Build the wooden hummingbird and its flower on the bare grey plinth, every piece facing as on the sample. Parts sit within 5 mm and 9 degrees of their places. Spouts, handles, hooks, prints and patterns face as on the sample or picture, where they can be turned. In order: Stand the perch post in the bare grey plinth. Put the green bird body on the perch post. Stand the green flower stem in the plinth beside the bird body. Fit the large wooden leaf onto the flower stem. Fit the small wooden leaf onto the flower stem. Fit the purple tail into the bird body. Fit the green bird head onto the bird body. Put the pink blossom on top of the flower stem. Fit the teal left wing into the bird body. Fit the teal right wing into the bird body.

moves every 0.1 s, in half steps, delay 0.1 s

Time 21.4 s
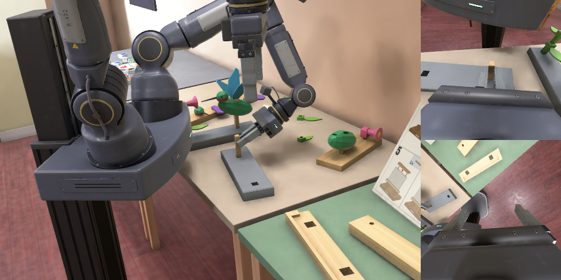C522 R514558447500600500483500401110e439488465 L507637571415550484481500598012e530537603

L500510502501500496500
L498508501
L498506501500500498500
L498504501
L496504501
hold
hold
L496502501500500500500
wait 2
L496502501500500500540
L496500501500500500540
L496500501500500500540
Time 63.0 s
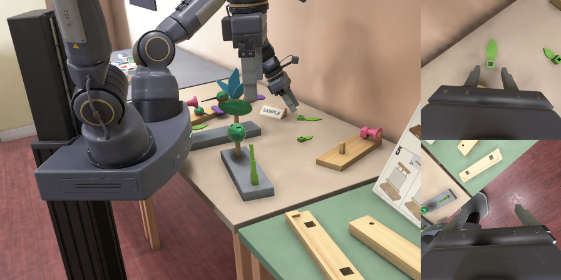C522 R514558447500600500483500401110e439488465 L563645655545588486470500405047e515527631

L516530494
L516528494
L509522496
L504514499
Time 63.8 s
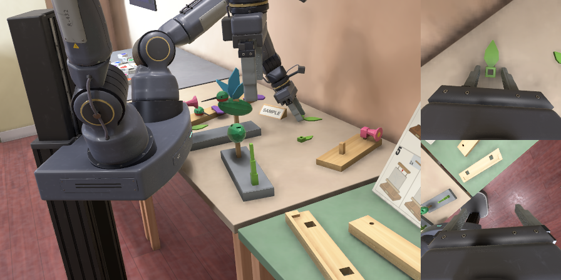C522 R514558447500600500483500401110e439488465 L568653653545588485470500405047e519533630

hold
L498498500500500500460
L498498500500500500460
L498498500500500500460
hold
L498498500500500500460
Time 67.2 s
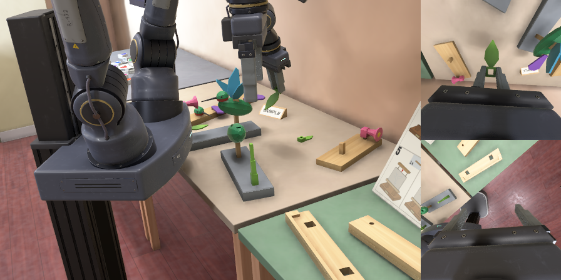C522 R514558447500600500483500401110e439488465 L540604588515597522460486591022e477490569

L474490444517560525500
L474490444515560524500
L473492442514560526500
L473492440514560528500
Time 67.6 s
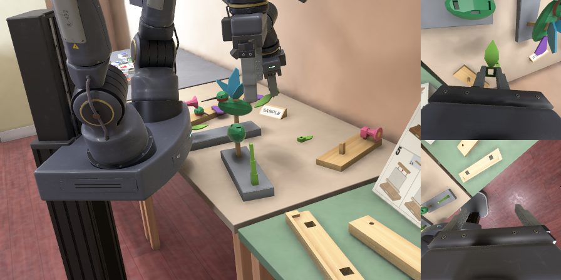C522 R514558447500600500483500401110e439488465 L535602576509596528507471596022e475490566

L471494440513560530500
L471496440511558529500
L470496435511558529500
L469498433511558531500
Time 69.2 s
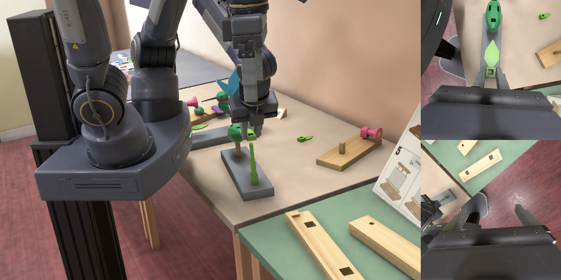C522 R514558447500600500483500401110e439487465 L515614529492588546599500517022e483506543

hold
hold
hold
L499498504
L499498506
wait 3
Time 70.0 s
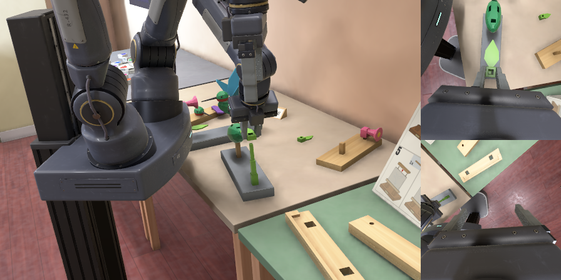C522 R514558447500600500483500401110e439487465 L515614529492588546599500517022e483506543

L498504501
L500510500
L500518500
L500524500
L498532501
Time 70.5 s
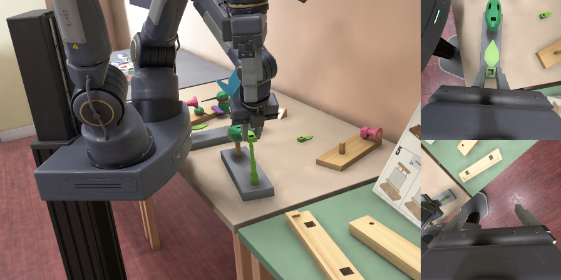C522 R514558446500600500483500401110e439487465 L515616529492588547599500517022e484508541

L498536501499500498500
L499540504
L499536504
L499528504
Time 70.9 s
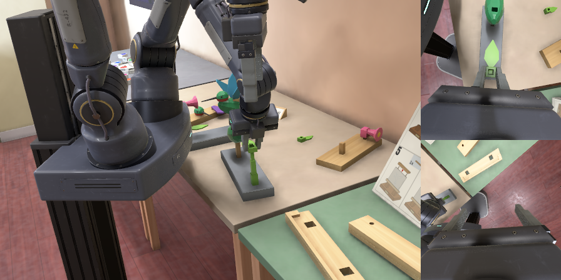C522 R514558446500600500483500401110e439487465 L515624529493588546598499517022e486512538

L500518502
L500510502
hold
hold
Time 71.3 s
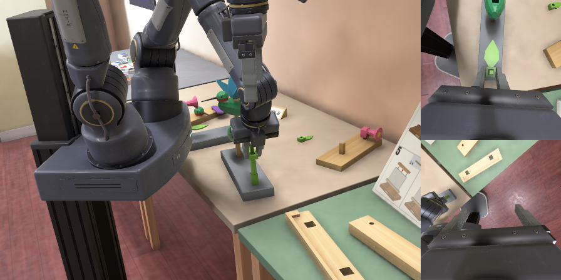C522 R514558447500600500483500401110e439487465 L515627529493588546598499517022e487514537

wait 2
L500500502
L499504504500500500500
L499508504500500502500
L501510504500498502500
L501508502500498502500
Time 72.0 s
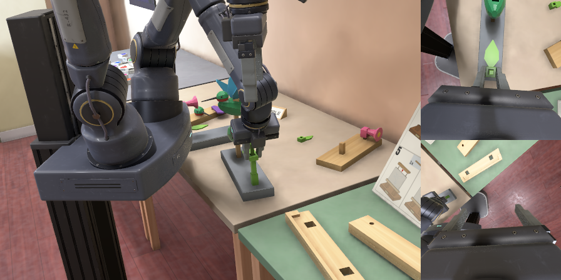C522 R514558446500600500483500401110e439487465 L515628529492588546598500517022e488514537

L501506502
L500504502
hold
hold
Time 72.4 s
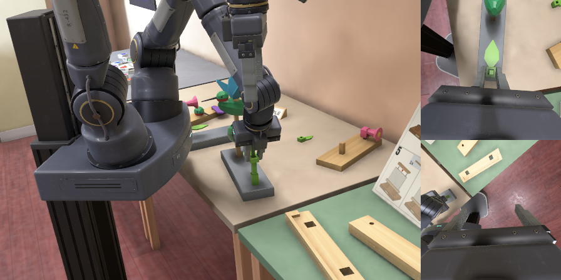C522 R514558447500600500483500401110e439487465 L515630529491588546598501518022e489515537

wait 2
L497504503498498500500
L497510503
L497520503
L497528503e500522482
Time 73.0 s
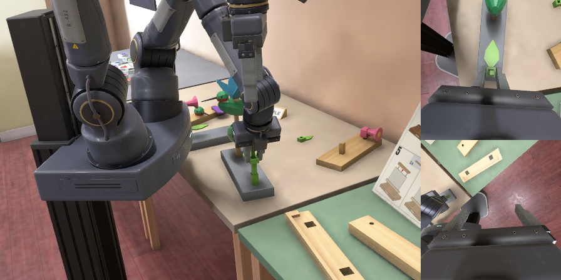C522 R514558446500600500483500401110e439487465 L515631529491589545598501519022e489516536

L497532503e501524480
L498532501500500498500e504524483
L498526501
L497520503
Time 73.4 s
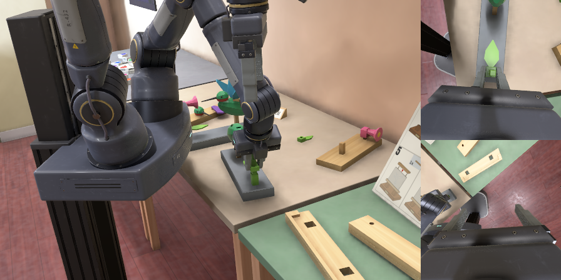C522 R514558446500600500483500401110e439487465 L515637529491588546598500519022e490521533

L497510503
hold
hold
hold
L500504502502502500500
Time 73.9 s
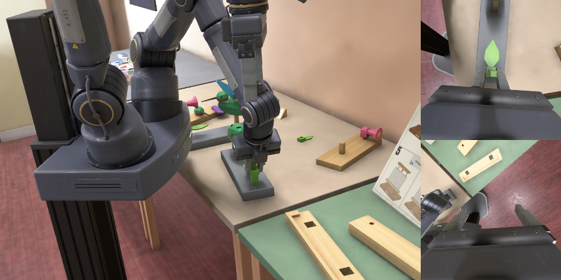C522 R514558447500600500483500401110e439487465 L515638529491589545598500519022e490521533

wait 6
L500498502
hold
hold
hold
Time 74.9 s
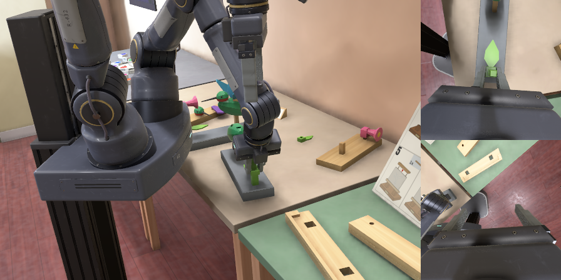C522 R514558446500600500483500401110e439488465 L515638529491588546598500518022e490521532

L500500502500500500524
hold
hold
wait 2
L498498501
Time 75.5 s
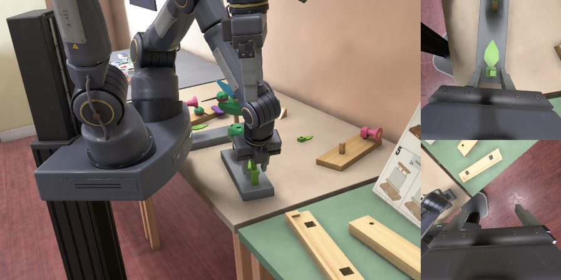C522 R514558447500600500483500401110e439487465 L515638529491588546598500518046e490522532

L498496500
L499488496
L500476490
L501458480
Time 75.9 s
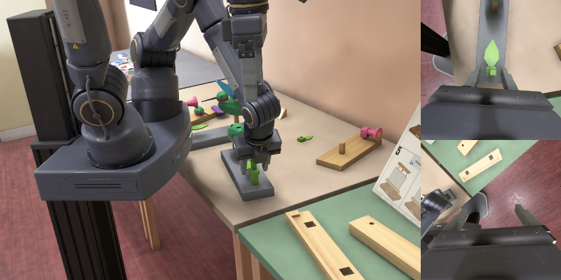C522 R514558446500600500483500401110e439487465 L515637528491588546598500518046e489520533

L504444474
L506434475
L511430488499496498500
L522428518498490493500
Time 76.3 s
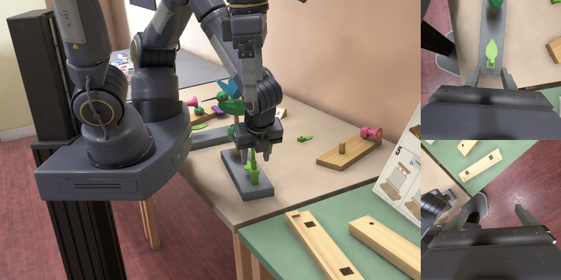C522 R514558446500600500483500401110e439487465 L516625522491588546598500519046e487514536

L535430550497480489500
L542448574494468482500
L543466586493458478500
L541480586493454478500e498468543
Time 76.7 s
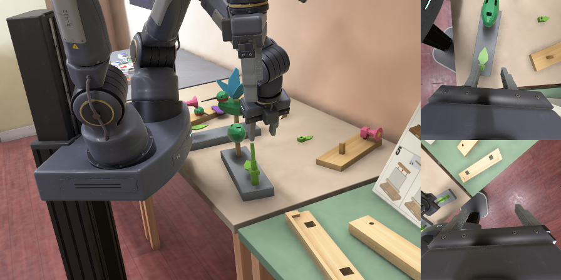C522 R514558447500600500483500401110e439487465 L524613533493591541593491536046e486504548

L540488582493454480500
L537494579491452479500
L533500576491452479500
L532504573492452482500
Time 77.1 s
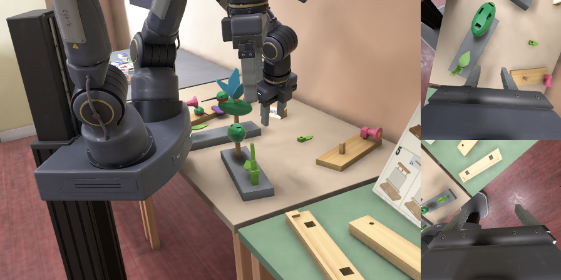C522 R514558446500600500483500401110e439487465 L533611550493594533573482566046e487499556

L533504570492454484500
L531506567492452484500
L531510569492450484500
L529514569489452485500
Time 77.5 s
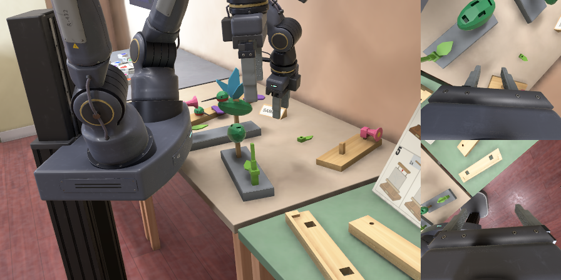C522 R514558447500600500483500401110e439487465 L540612564495597525543479588046e491498563

L529516569489452485500
L529518569491450487500
L531520569490450489500e535512527
L531524567488452491500
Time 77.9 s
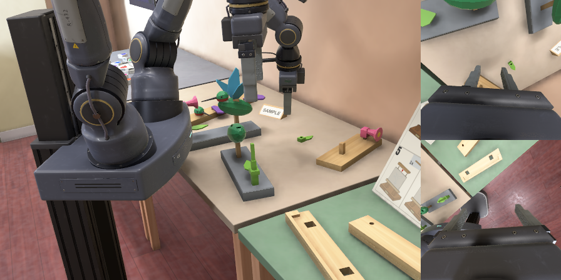C522 R514558447500600500483500401110e439487465 L546616578497599516507484598046e497500569

L532532572488450491500
L532538573490450491500
L528546571489450493500
L530560571489450493500
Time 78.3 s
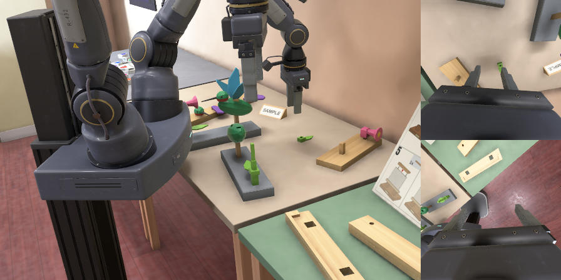C522 R514558447500600500483500401110e439487465 L553623593498600507471492595046e507505579

L526570562491458496500
L520572546493470496500
L511564529495482497500
L503546513
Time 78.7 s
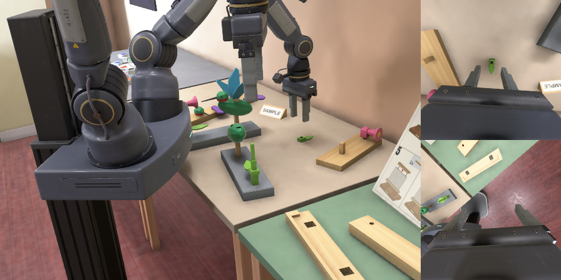C522 R514558447500600500483500401110e439487465 L559638605500600501445499584046e519516587

L499528504
hold
hold
hold
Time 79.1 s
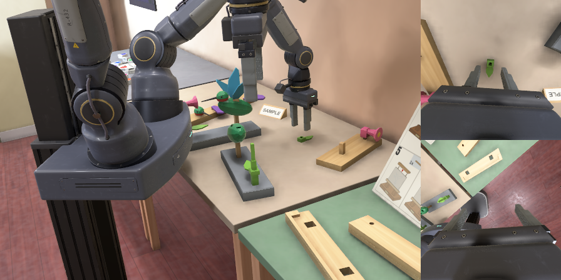C522 R514558447500600500483500401110e439487465 L559643606500600500444500583046e520518588

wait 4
L498500500
hold
hold
hold
L500504500
L500512500
L500526500
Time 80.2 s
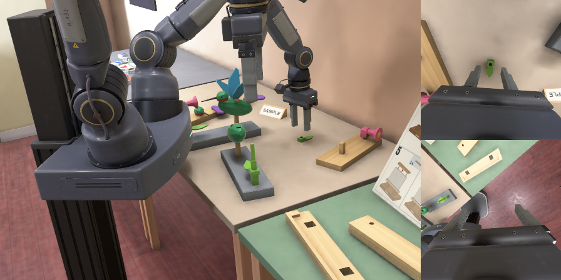C522 R514558447500600500483500401110e439487465 L559644605500600500444500583046e521519588

L500534498
L499536498
L498534500500500500500
L498526501
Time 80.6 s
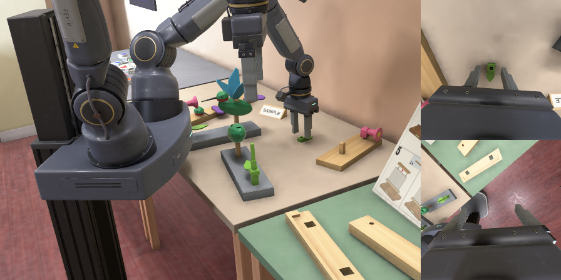C522 R514558447500600500483500401110e439487465 L559651605500600500444500583046e525525589

L498516501
hold
L500502500
hold
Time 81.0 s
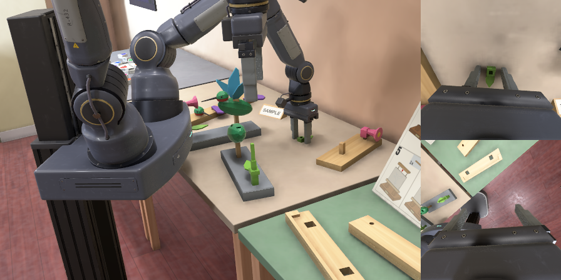C522 R514558447500600500483500401110e439487465 L559654605500600500444500583046e526526589

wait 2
L498498501500500500460
L498498501500500500460
L498498501500500500460
hold
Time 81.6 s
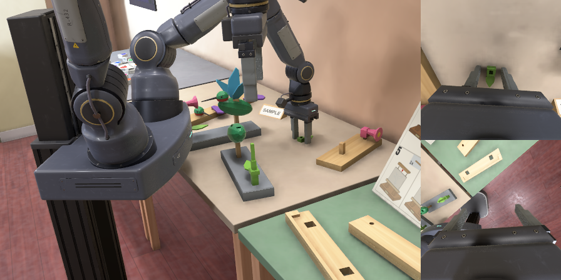C522 R514558447500600500483500401110e439487465 L559654605500600500444500583033e526526589

L498500500500500500466
hold
hold
hold
L500494500
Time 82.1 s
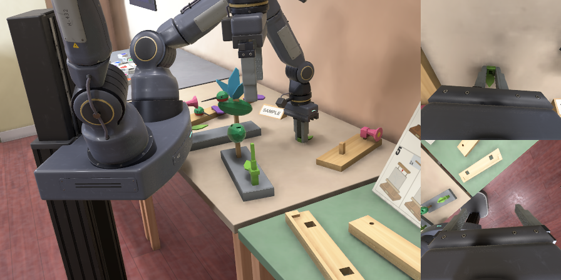C522 R514558447500600500483500401110e439487465 L559654605500600500444500583019e526527589

L498484500
L496466499500504500500
L495446497500508500500
L489428485500518500500
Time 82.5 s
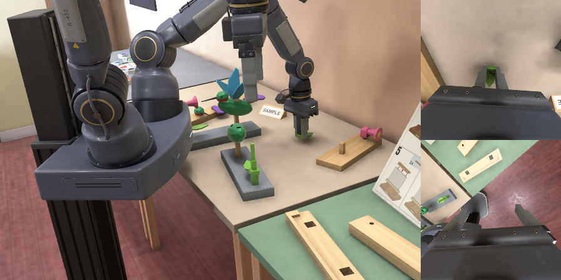C522 R514558447500600500483500401110e439487465 L559648605500600500447500585019e523521589

L481416469500534500500e449434480
L472414454500544500500e442432476
L466422444500550502500
L465436442500550502500
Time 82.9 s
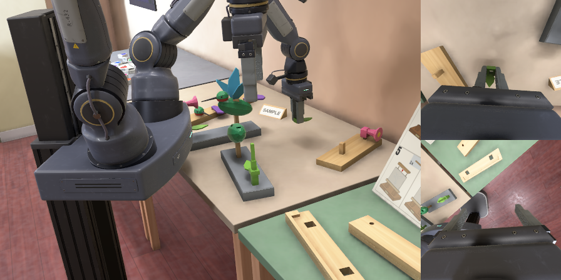C522 R514558447500600500483500401110e439487465 L554631596500600500473500596019e511508585

L463446440500552500500
L463452440500552500500
L465460440500550500500
L464462438500550502500
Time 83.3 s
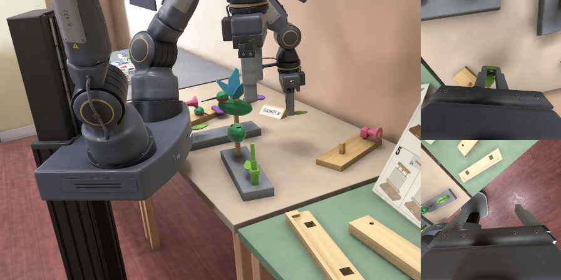C522 R514558447500600500483500401110e439487465 L547621583500600500511500599019e500499583

L463466440500550502500
L463470440500550500500
L462474437498550500500
L464474438498550500500
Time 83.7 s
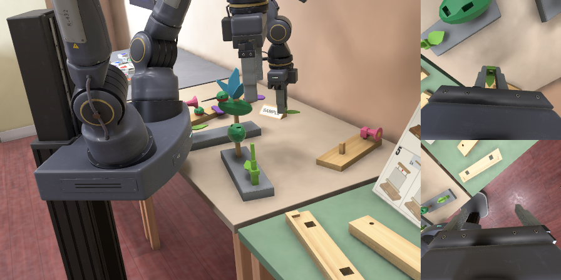C522 R514558447500600500483500401110e439487465 L539614570500600500546500589019e492494582

L462476437500550500500
L460478435500550500500
L459482432500550500500
L459484430500550500500
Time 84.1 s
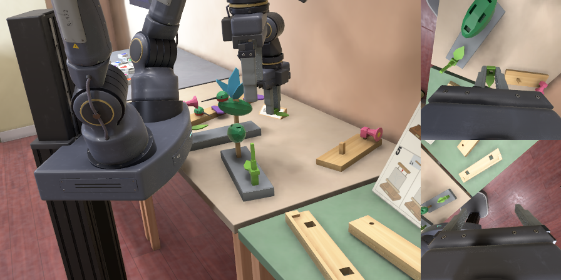C522 R514558447500600500483500401110e439487465 L531610556500600500575500566019e487491580

L456486426500550502500e483496477
L453492421498550501500
L450500416498550500500
L451510420498544500500
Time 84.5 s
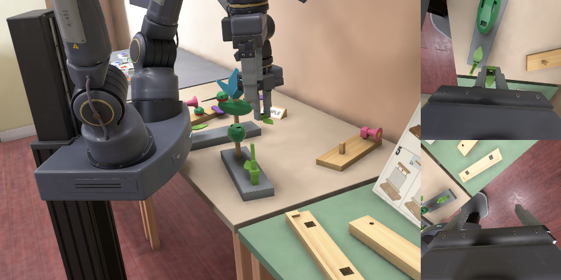C522 R514558447500600500483500401110e439488465 L522608539500600500594500534019e484491575

L459520432500534500500
L472526452500522500500
L483526475
L493520494
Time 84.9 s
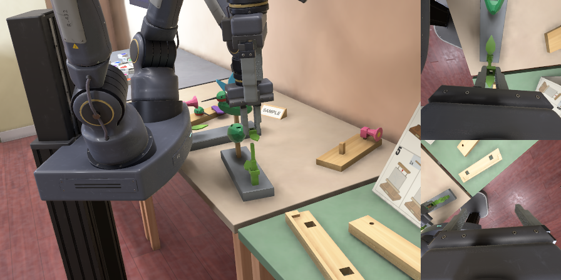C522 R514558446500600500483500401110e439488465 L515613528500600500598500517019e485494567

hold
hold
L498498501
hold
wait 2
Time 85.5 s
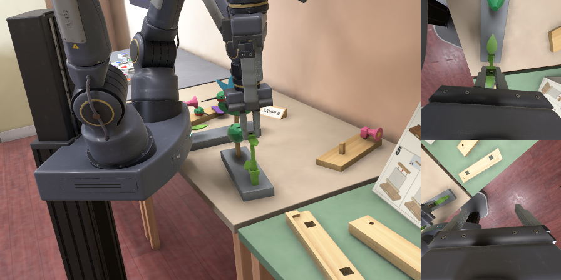C522 R514558447500600500483500401110e439487465 L515615528500600500598500518019e485494566

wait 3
L499498504
hold
L499500504
hold
hold
L498504501
L500508500
L500514500
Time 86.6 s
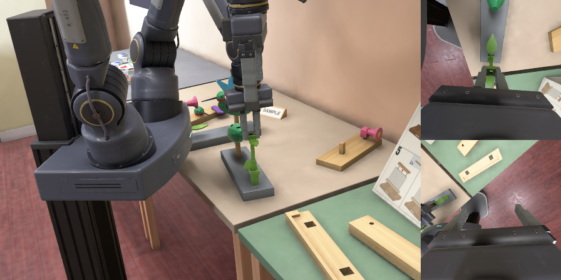C522 R514558447500600500483500401110e439488465 L515616528500600500598500518019e486495565

L500516500
L498516500
L498512501
hold
